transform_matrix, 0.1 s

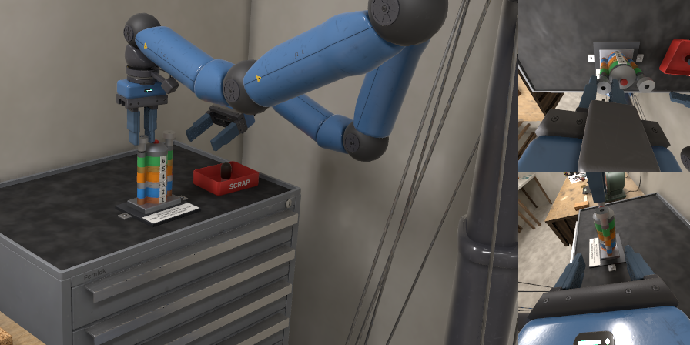R 510 -270 139, 47 78 -42, 86 -51 0, 72. L 607 -126 173, 0 0 -100, -66 -75 0, 26. Base. Camera 46 1407 705, 18 -92 -35, -97 -22 6
right matrix: 0.213 0.858 0.467 0.510 0.362 -0.513 0.778 -0.270 0.908 0.003 -0.420 0.139; gripper: 0.072
left matrix: 0.753 -0.658 0.000 0.607 -0.658 -0.753 -0.002 -0.126 0.001 0.001 -1.000 0.173; gripper: 0.026
base: 0.000 0.000 0.000

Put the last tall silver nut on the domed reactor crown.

right matrix: 0.212 0.858 0.467 0.510 0.362 -0.513 0.779 -0.270 0.908 0.004 -0.419 0.139
left matrix: 0.332 -0.943 -0.001 0.606 -0.943 -0.332 -0.001 -0.126 0.001 0.002 -1.000 0.172; gripper: 0.016
